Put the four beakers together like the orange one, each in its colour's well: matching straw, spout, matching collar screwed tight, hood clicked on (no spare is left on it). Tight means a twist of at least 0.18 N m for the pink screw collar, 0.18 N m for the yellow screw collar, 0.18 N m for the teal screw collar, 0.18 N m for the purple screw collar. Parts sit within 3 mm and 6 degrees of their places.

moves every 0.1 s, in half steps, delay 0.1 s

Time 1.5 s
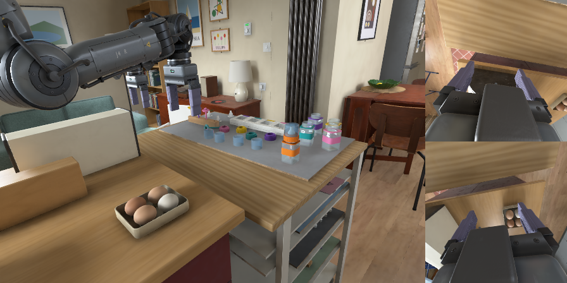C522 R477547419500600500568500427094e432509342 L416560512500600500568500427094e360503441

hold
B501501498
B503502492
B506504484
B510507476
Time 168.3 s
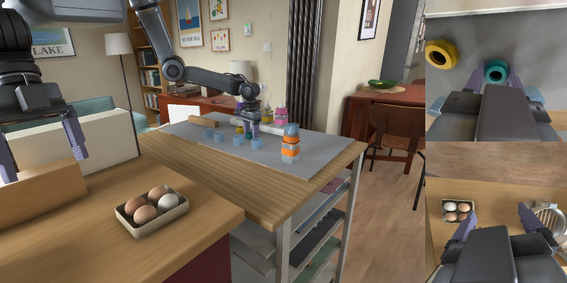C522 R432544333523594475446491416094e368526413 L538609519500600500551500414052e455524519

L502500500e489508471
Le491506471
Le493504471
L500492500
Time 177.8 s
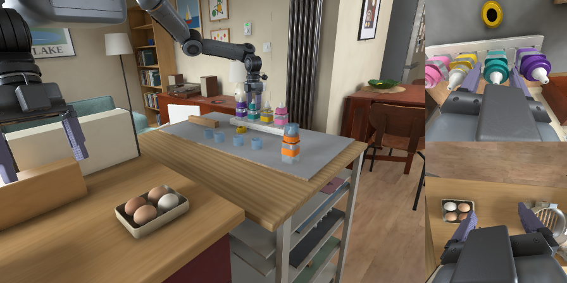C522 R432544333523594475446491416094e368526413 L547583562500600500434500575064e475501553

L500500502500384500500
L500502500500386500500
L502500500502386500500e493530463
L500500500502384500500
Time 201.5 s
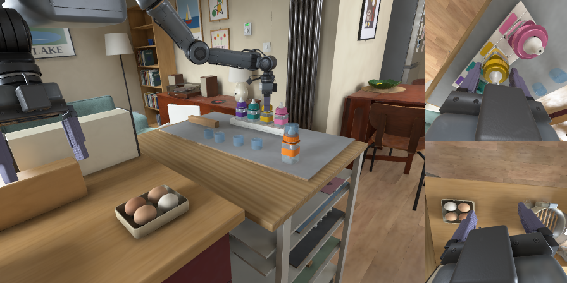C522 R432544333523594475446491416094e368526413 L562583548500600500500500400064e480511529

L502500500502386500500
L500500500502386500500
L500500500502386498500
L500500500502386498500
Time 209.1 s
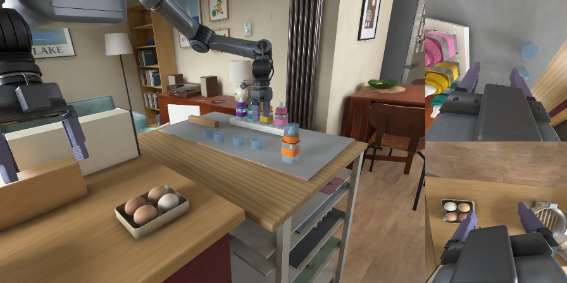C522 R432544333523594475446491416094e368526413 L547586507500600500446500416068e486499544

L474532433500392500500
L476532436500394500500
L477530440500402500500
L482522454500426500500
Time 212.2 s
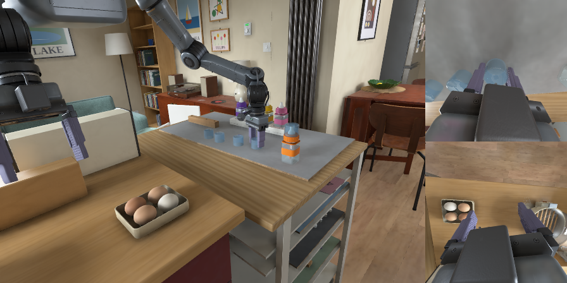C522 R432544333523594475446491416094e368526413 L540604490500600500544500410048e479511529

L543444552500494500500
L551438561500494500500
L552438563500494500500
L551438561500494500500
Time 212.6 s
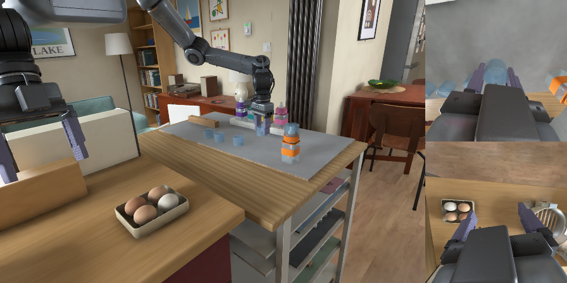C522 R432544333523594475446491416094e368526413 L548593500500600500547500412048e483508533

L551436561500496500500
L553436561500496500500
L553438561502494500500
L551438561502494500500
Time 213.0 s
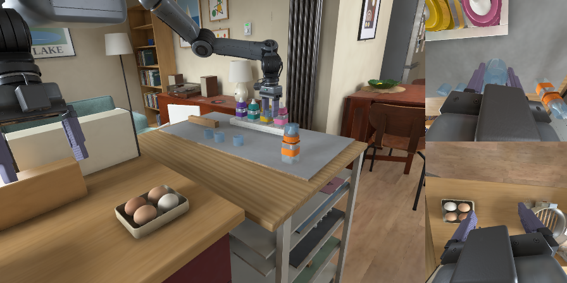C522 R432544333523594475446491416094e368526413 L561578516500600500551499414048e493497537

L551438561500494500500e547436516
L552444563500494500500e549430513
L550454563500494500500
L531488539500496500500
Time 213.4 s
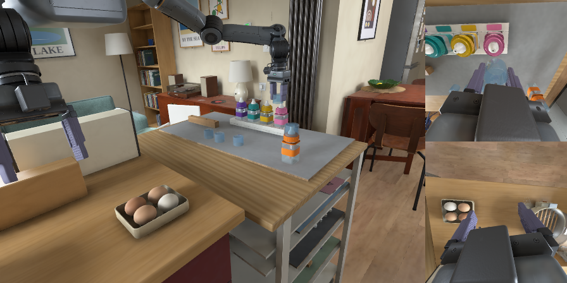C522 R432544333523594475446491416094e368526413 L573565529500600500555500416048e502483539

L514518517502496500500
L504522504
hold
hold
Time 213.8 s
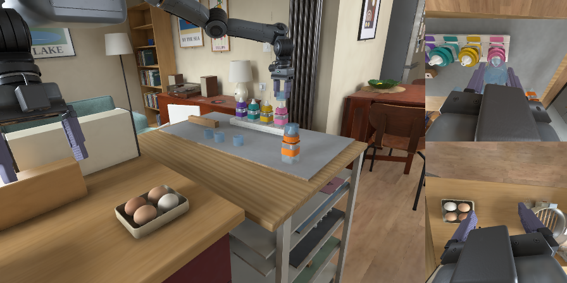C522 R432544333523594475446491416094e368526413 L576566533500600500557500418048e504482537

hold
hold
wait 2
L496518496509500489500
L493534493520500480500
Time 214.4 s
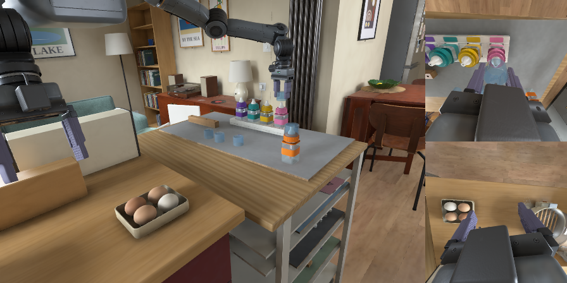C522 R432544333523594475446491416094e368526413 L576567533501600501557500418048e502485539

L489540493522500478500
L497530494520500478500
L500518498513500487500
L502510500
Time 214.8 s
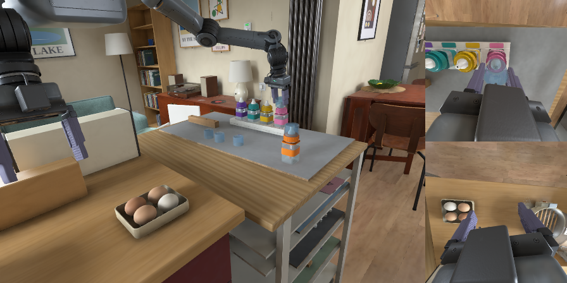C522 R432544333523594475446491416094e368526413 L575574532516597516557504418048e494491544

L507504507
L509502509498500500500
L507502509493500505500
L505504507489500511500
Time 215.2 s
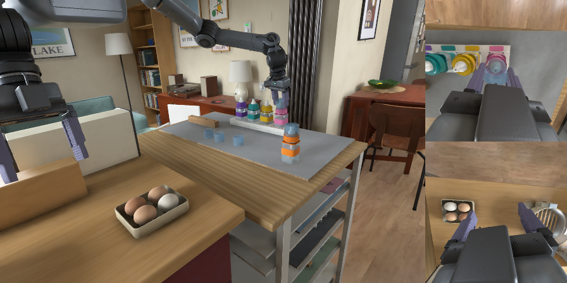C522 R432544333523594475446491416094e368526413 L576575533517597517557504418048e494491543

L504504502485500515500
L502504502484500517500
L500504500484500517500
L500504498487500513500
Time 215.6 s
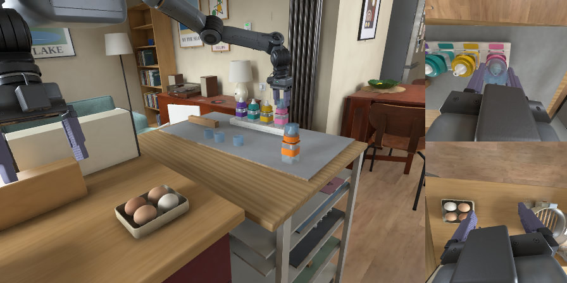C522 R432544333523594475446491416094e368526413 L577576534505600505557501418048e502486535

L498504498493500507500
hold
L500500500500500500500
hold
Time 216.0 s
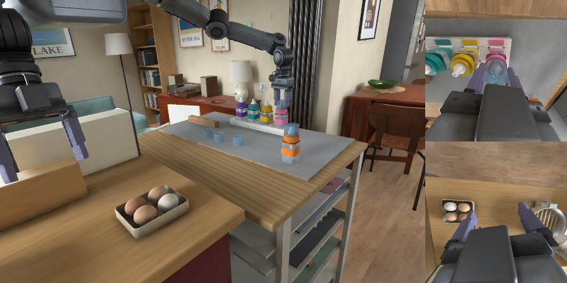C522 R432544333523594475446491416094e368526413 L576576533500600500557500418048e505483533

L500502502
L498510500
L494518497
L490526497
L488532497
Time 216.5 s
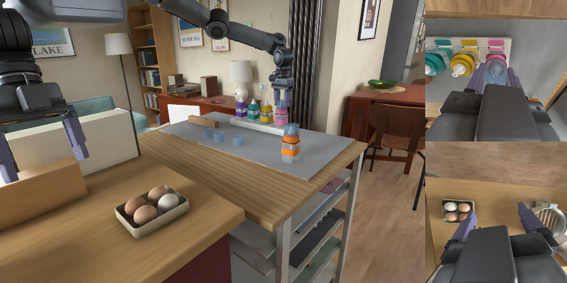C522 R433544333523594475446491416094e368526413 L576577534500600500557500418048e505484533

L490532497
hold
L492522497
L496510500
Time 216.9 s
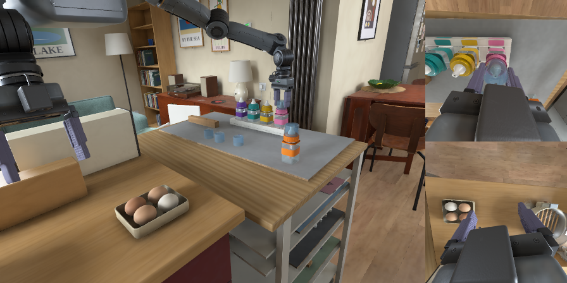C522 R433545334523594475446491416094e368526413 L576577534500600500557500418048e505484532

L498498500
L498486500
L500486500
hold
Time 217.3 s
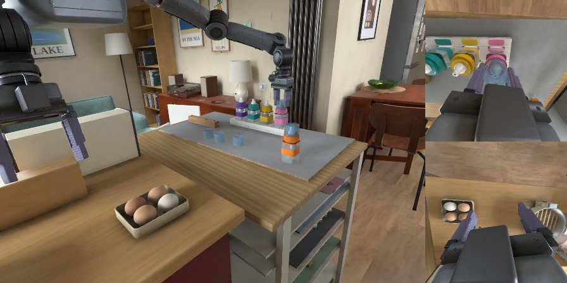C522 R432544333523594475446491416094e368526413 L576575534501600501557500418048e505484534

hold
hold
hold
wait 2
L500506500
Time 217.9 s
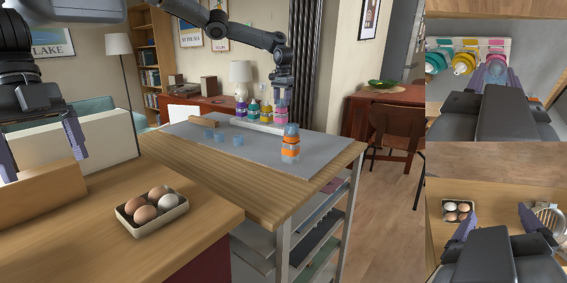C522 R432544333523594475446491416094e368526413 L576575534500600500557500418048e505484534

L500512500500500500514
L500510500
hold
hold
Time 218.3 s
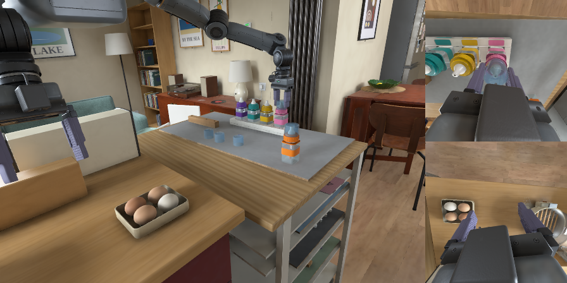C522 R432544333523594475446491416094e368526413 L576577534500600500557500418056e505484533

hold
hold
L500498500
L500484500
L500464500
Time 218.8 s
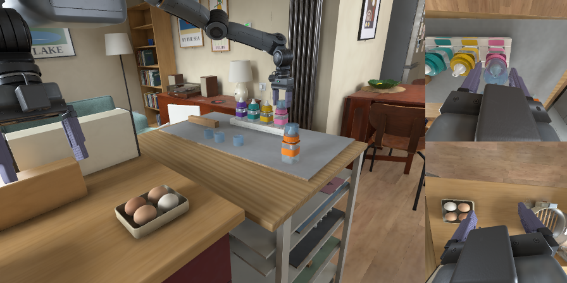C522 R432544333523594475446491416094e368526413 L576575533500600500557500418062e505484534

L496438498
L490422495500496500507
L483448490e493480537
L469488483500496502500e488482539
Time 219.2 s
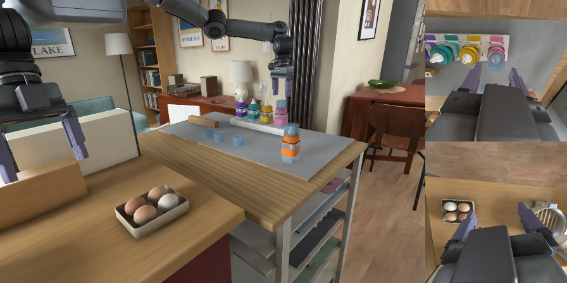C522 R432544333523594475446491416094e368526413 L574562532501600501558500419067e503481541

L460508478e483496535
L460510478498496502500e479504530
L456516476e475510528
L441534466500496500500
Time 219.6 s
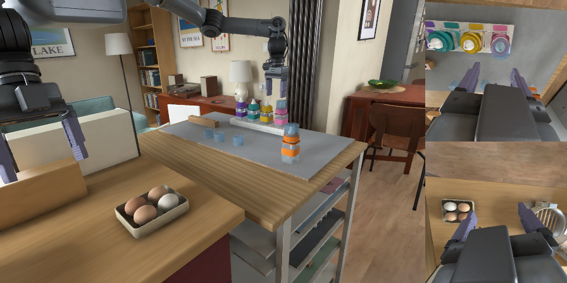C522 R432544333523594475446491416094e368526413 L565564527500600500560500420069e498482548

L428548457500494500500
L424554455498494500500
L426552457498494500500
L426552457500494502500
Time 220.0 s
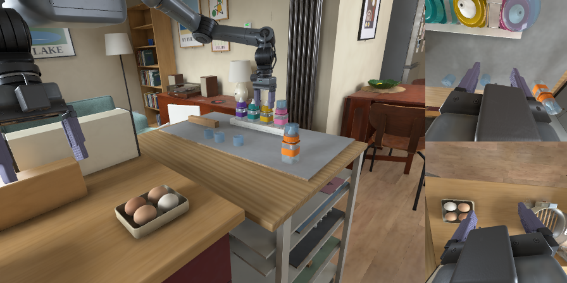C522 R432544333523594475446491416094e368526413 L551574519501600500564500423069e490487553

L426552455500494502500
L426552455500494500500
L425552459500494500500
L425550459498494500500
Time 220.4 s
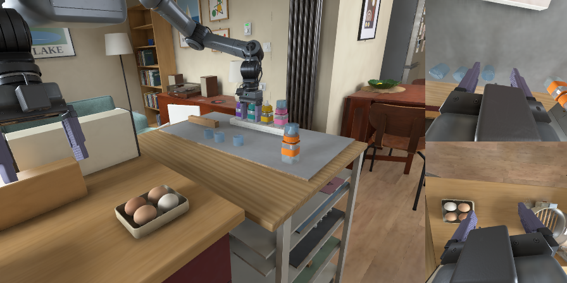C522 R432544333523594475446491416094e368526413 L532587508500600501568501426069e480495554

L435544462
L454532474500498500500
L475518484500498500500
hold
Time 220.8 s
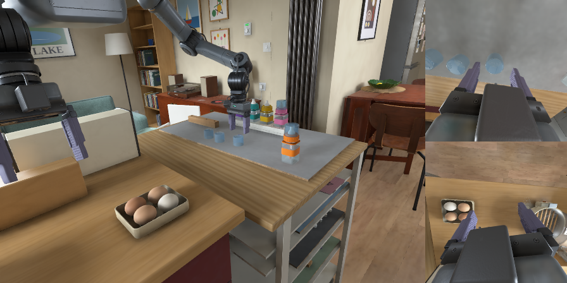C522 R432544333523594475446491416094e368526413 L522595502500600500569500428069e475500554

hold
hold
L500500500
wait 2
L498516502
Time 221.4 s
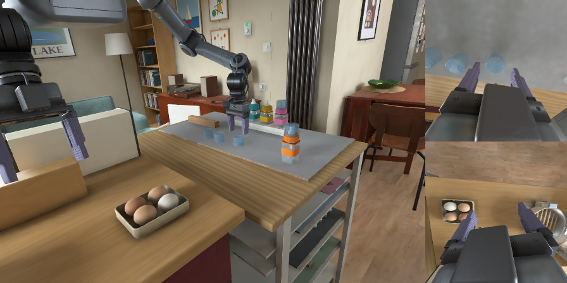C522 R432544333523594475446491416094e368526413 L521595502500600500569500428069e475500554

L498532504
L496544502
L500548500
L500536500
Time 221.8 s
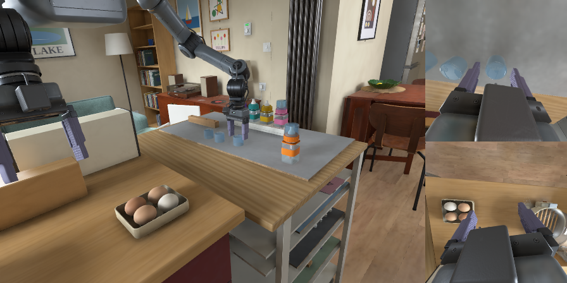C522 R432544333523594475446491416094e368526413 L521604502500600500569500428069e474503551

L500520500
L502508500
hold
L500500500
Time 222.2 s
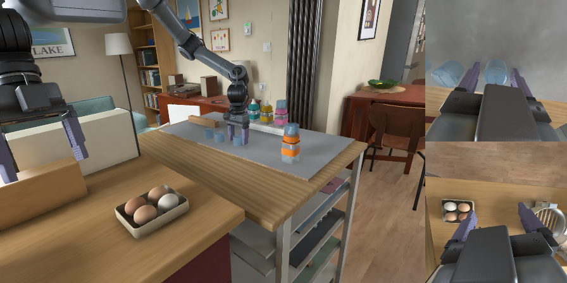C522 R432544333523594475446491416094e368526413 L521606502500600500569500428069e473504550

L500500500500500500469
L500500500
hold
hold
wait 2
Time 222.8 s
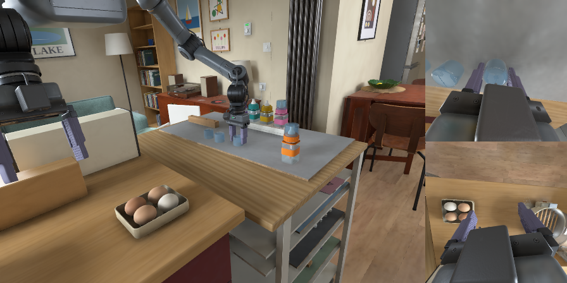C522 R432544333523594475446491416094e368526413 L521606502500600500569500428048e473504550

L500498502
L505486507500496500500
L515470515500494500500
L533454535500492500500
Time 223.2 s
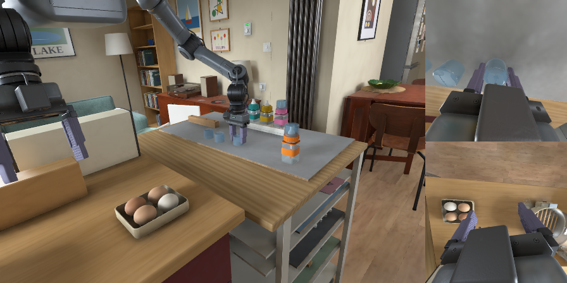C522 R432544333523594475446491416094e368526413 L522604503500600500571500429048e474502552

L549444555500488500500
L556440563500488500500
L556438565500488500500
L556438563500486500500
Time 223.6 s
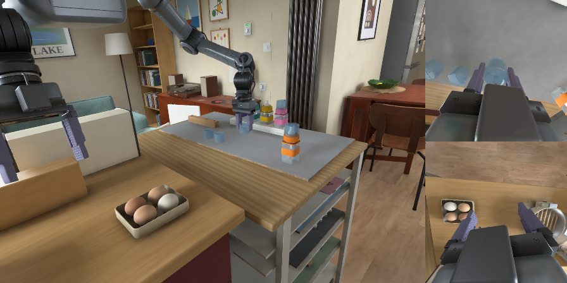C522 R432544333523594475446491416094e368526413 L532592515500600500576499435048e478494557

L558440564502486500500e529458515
L558440564502486500500
L556438565500488502500
L556438565500488502500
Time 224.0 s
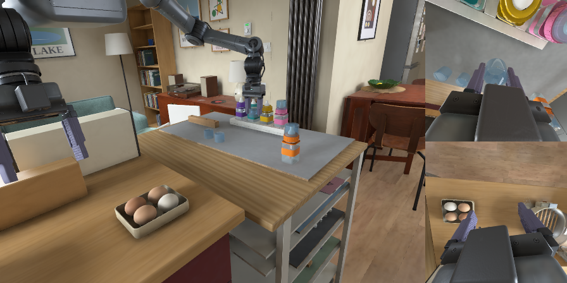C522 R432544333523594475446491416094e368526413 L545578529500600500583500444048e484486560

L558438564500486500500
L558442564500486500500
L555452561500486500500
L536486542502488498500
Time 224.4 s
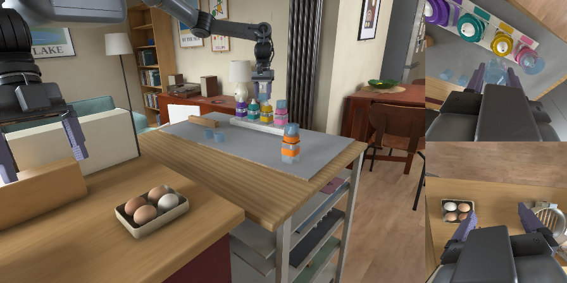C522 R432544333523594475446491416094e368526413 L558565544500600499588500453048e491479559

L516518520502492500500
L504522504
hold
hold
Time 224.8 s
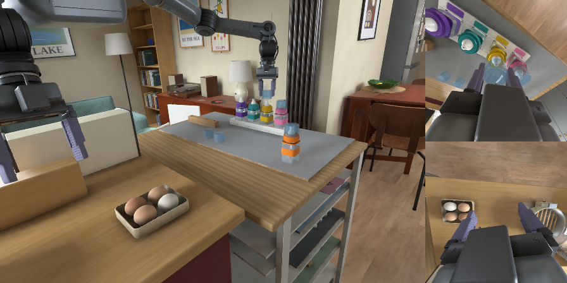C522 R432544333523594475446491416094e368526413 L562566548500600500590500457048e493479556

hold
hold
hold
hold
L496518496511500489500
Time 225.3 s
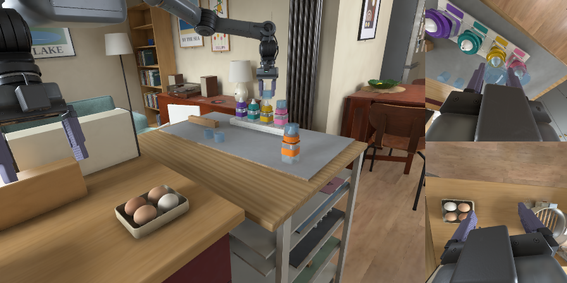C522 R432544333523594475446491416094e368526413 L562566548500600500590500457048e492479556

L491534493520500480500
L487538491522500476500
L496530496520500478500
L500518500511500487500
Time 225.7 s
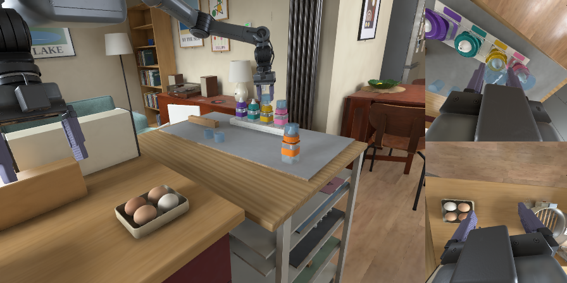C522 R432544333523594475446491416094e368526413 L560573547514598514590494457048e484482562

L502510502
L507506507
L509504507
L507502507495500506500
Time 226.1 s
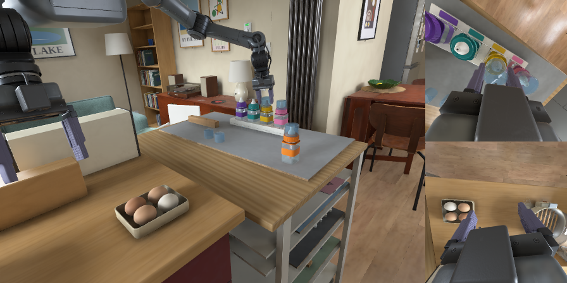C522 R432544333523594475446491416094e368526413 L561575547517597517590492457048e484483562

L503502506489500513500
L504504504485500515500
L502506500485500515500
L500506500485500515500
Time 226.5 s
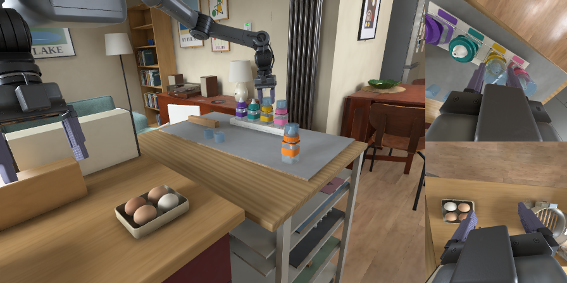C522 R432544333523594475446491416094e368526413 L562576548510599510590495457048e487483559

L500504500487500515500
L500504500493500509500
L500502498
L498500500500500500500
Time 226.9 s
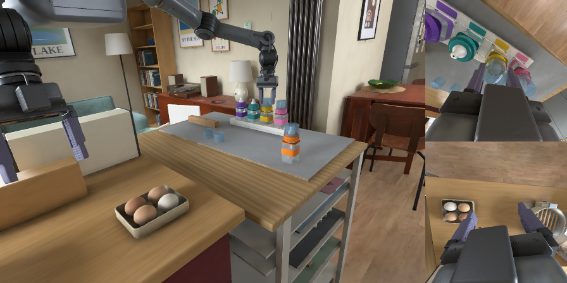C522 R432544333523594475446491416094e368526413 L562576548500600500590500457048e493483552

hold
hold
L498510498
L494518495
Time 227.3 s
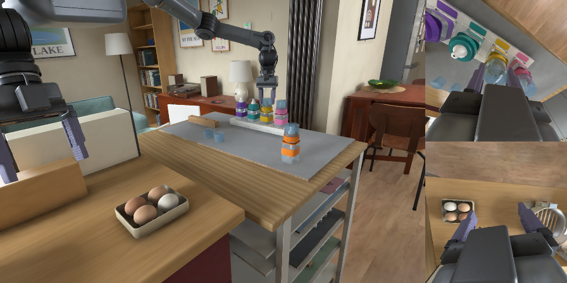C522 R432544333523594475446491416094e368526413 L562576548500600500590500457048e493483552

L492526495
L490532495
L488534495
hold
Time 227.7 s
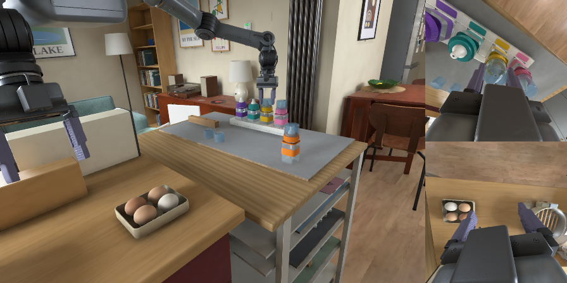C522 R433545334523594475446491416094e368526413 L562577548500600500590500457048e493484552

L492522497
L496510498
L498498498
L500488500
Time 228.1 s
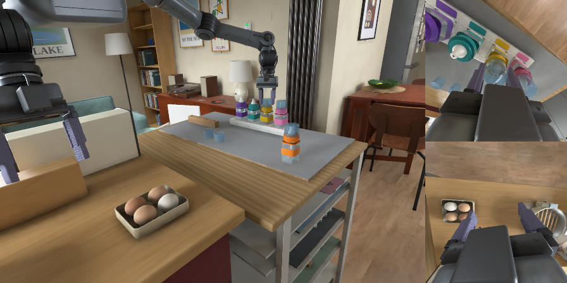C522 R432545333523594475446491416094e368526413 L562577548500600500591500457048e493484553

L500486500
hold
L500498500
hold
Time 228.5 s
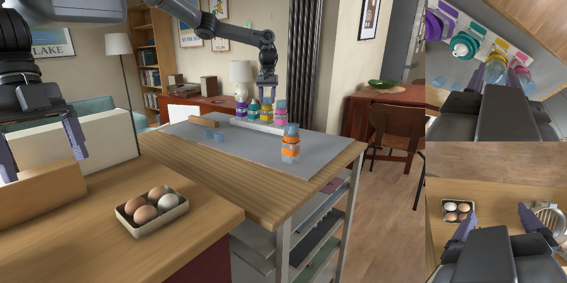C522 R432544333523594475446491416094e368526413 L562575548500600500590500457048e493483553

hold
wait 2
L500508500
L500514500500500500514
L500512500
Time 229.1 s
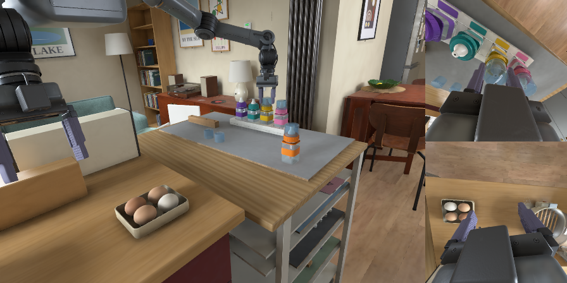C522 R432544333523594475446491416094e368526413 L562576548500600500591500457048e493483553

hold
hold
hold
hold
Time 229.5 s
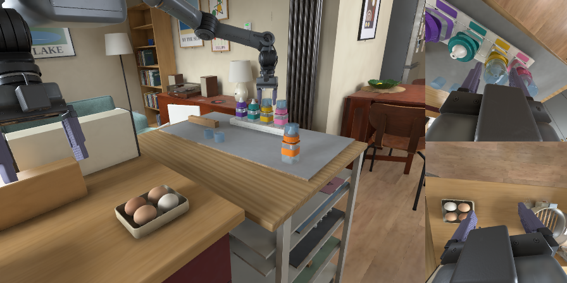C522 R432544333523594475446491416094e368526413 L562577548500600500590500457062e493484552

L500496500
L500480500
L500460500
L496430498
